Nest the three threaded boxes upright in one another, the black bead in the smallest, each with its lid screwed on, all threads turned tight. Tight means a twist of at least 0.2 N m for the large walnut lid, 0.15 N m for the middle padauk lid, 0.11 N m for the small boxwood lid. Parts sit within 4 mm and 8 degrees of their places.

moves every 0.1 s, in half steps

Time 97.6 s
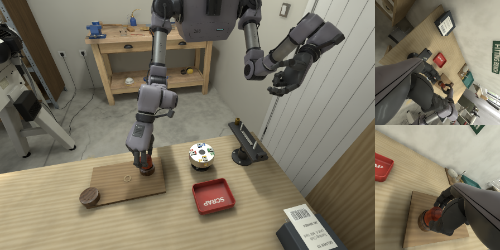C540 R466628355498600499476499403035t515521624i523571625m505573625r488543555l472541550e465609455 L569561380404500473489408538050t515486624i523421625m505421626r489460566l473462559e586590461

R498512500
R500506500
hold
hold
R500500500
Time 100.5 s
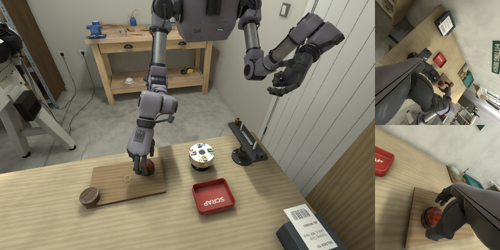C540 R466633355498600499476499403068t515505624i524588625m505589625r489540566l473538559e465610456 L569561380404500473489408538050t515486624i523421625m505421626r489460566l473462559e586590462

R486456491
R462464473
R436478458
R422490448502500498500
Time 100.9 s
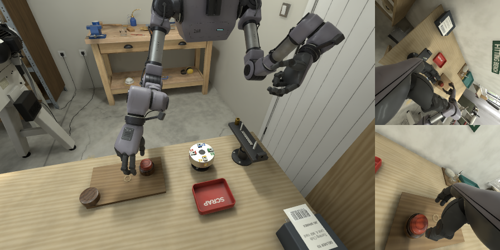C540 R456626349498600500476499403068t515505624i524588625m505589625r489540566l473538559e459606451 L569561380404500473489408538050t515486624i523421625m505421626r489460566l473462559e586590462

R414498446
R416500446
R413500444
R415498444
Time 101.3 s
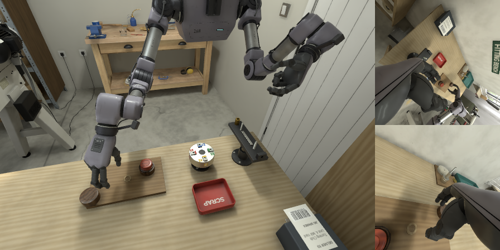C540 R438626337499600501476500403068t515505624i524588625m505589625r489540566l473538559e450596441 L569561380404500473489408538050t515486624i523421625m505421626r489460566l473462559e586590462

R416500446498500498500
R416502446
R434510458
R467524476
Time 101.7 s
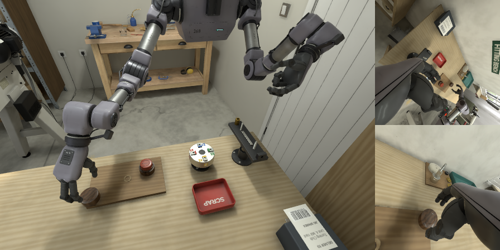C540 R423627326501600500476500403068t515505624i524588625m505589625r489540566l473538559e448583430 L569561379404500473489408538050t515486624i523421625m505421626r489460566l473462559e586590462

R490528492
R500516498
hold
hold
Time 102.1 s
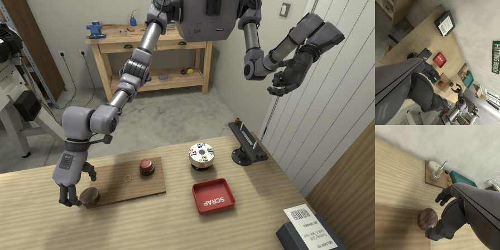C540 R422630326500600500476500403068t515505624i524588625m505589625r489540566l473538559e449581428 L569561380404500473490408538050t515486624i523421625m505421626r489460566l473462559e586590462

hold
hold
hold
R500516502
R500532502
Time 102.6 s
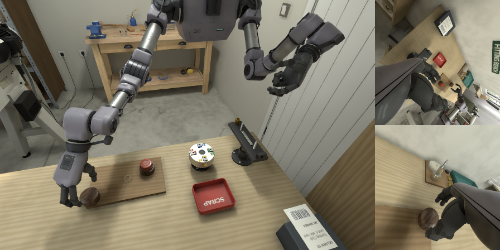C540 R422633326500600500476500403068t515505624i524588625m505589625r489540566l473538559e449581428 L569561380404500473489408538050t515486624i523421625m505421626r489460566l473462559e586590462

R500538502
R500530500
R500526500
R500524500
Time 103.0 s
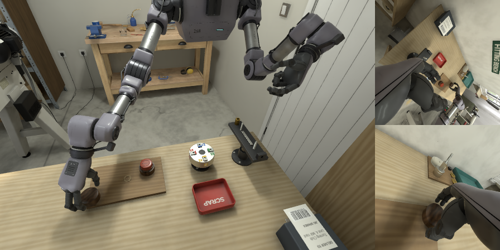C540 R422639326500600500476500403068t515505624i524588625m505589625r489540566l473538559e451581427 L569561380404500473489408538050t515486624i523421625m505421626r489460566l473462559e586590462

R500516500
hold
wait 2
Rt500504500i500495500m500496500
Rt500507500i499492500m500493500
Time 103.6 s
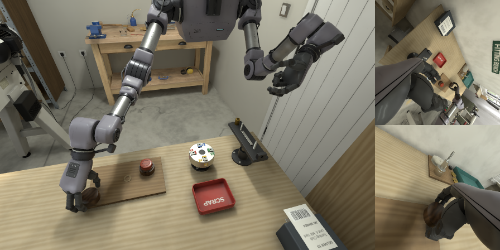C540 R422641326500600500476500403067t515505624i524587625m505588625r489540566l473538559e452580427 L569561380404500473489408538050t515486624i523421625m505421626r489460566l473462559e586590462

Rt500510500i499489500m500490500
Rt500511500i499489500m500490500
Rt500506500i500499500m500495500
Rt501505500i500498500m500498500
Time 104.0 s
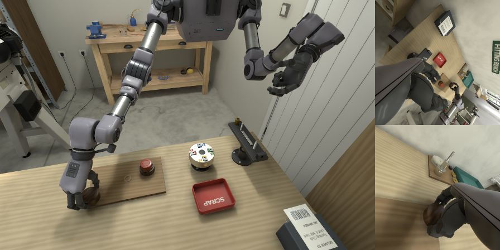C540 R422641326500600500476500403053t514511625i523579625m505579626r489540566l473538559e452580427 L569561380404500473489408538050t515486624i523421625m505421626r489460566l473462559e586590462

Rt502518498i499493499m500493498r500500498l500500498
Rt503529494i499486498m500487496r500500497
R500488500t503532493i499484498m500485496l500500497
R500464500t503533492i499482497m500483495r500500497
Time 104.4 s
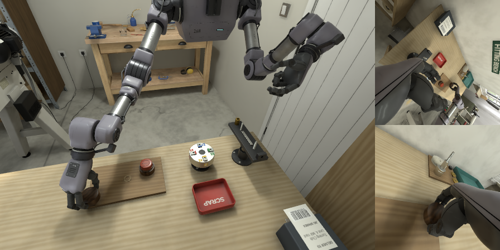C540 R422640326500600500476500403050t515514624i523579625m505579625r489540563l473538557e451581427 L569561380404500473489408538050t515486624i523421625m505421626r489460566l473462559e586590462

R505442503r500500497l500500498
R512430508502498500500l500500498
R533442522502492500500r500501497l500500498
R559468539500484500500
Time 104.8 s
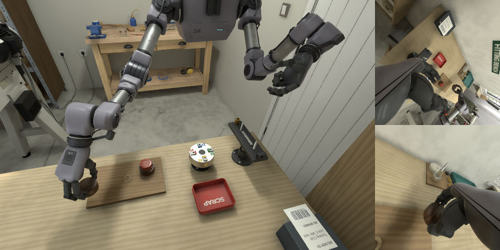C540 R426627328500600500478500402050t515514624i523579625m505579625r489540560l473538555e448585431 L569561379404500473490408538050t515486624i523421625m505421626r489460566l473462559e586590461

R578488554500480500500r500501497l500501498
R585498558502478498500
R585498556502476498500
R587500558502476498500r500501499l500501498
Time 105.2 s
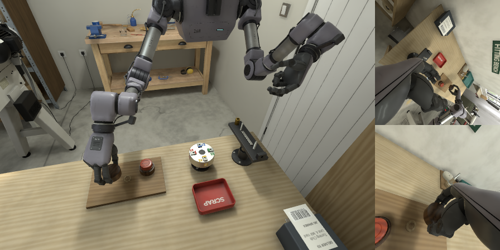C540 R443625340499600499494499400050t515514624i523579625m505579625r488541557l473539553e446597444 L569561380404500473490408538050t515486624i523421625m505421626r489460566l473462559e586590461

R587500558502478498500
R585500556502478500500
R575498548502480500500
R557500538502484498500
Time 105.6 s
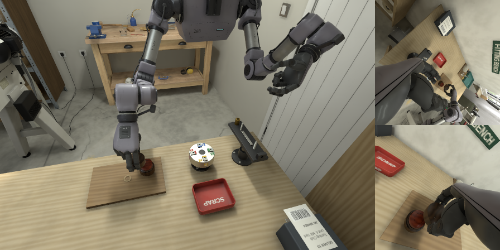C540 R460624352499600500509500400050t515514624i523579625m505579625r488542556l472540551e450604452 L569561380404500473489408538050t515486624i523421625m505421626r489460566l473462559e586590461

R535500523502490498500
hold
R504500501
hold
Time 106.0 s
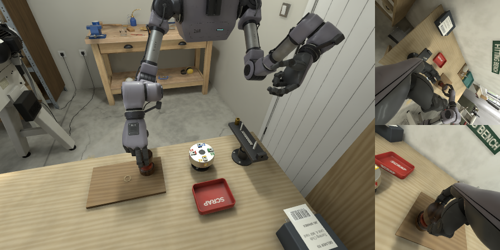C540 R464624355500600500513500401050t515514624i523579625m505579625r488542556l472540551e452606454 L569561380404500473489408538050t515486624i523421625m505421626r489460566l473462559e586590462

hold
hold
R502518500
R502536502498500500500
R503542504
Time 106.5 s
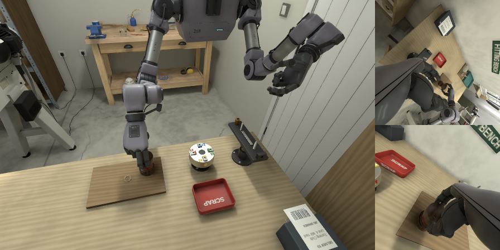C540 R465627355500600500513500401050t515514624i523579625m505579625r488542556l472540551e452607455 L569561380404500473490408538050t515486624i523421625m505421626r489460566l473462559e586590462

R500534502
R500522498500496500500
R500512498500494500500t502532493r500501499
R498506498498490500500
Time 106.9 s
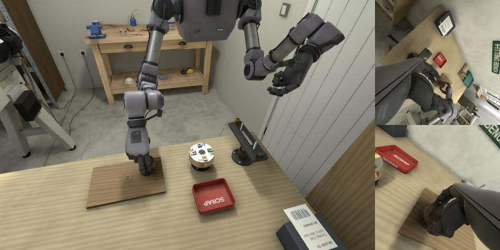C540 R465633355500600500516500401050t514514624i523579625m505579625r488543556l472540551e453608457 L569561380404500473489408538050t515486624i523421625m505421626r489460566l473462559e586590462

R498502498498484500500
R498502500500482500500
R500502500500480500500
R500502500500478500500
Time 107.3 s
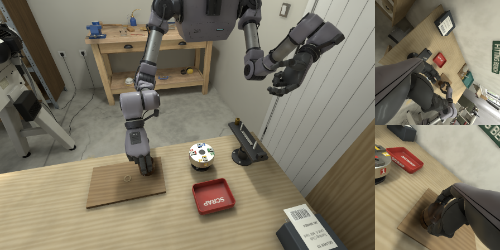C540 R465634355500600499528499404050t514514624i523578625m505579625r488543555l472540551e450607456 L569561380404500473489408538050t515486624i523421625m505421626r489460566l473462559e586590462

R498502498500478500500
R498504500500480500500
R498504500500482500500
hold
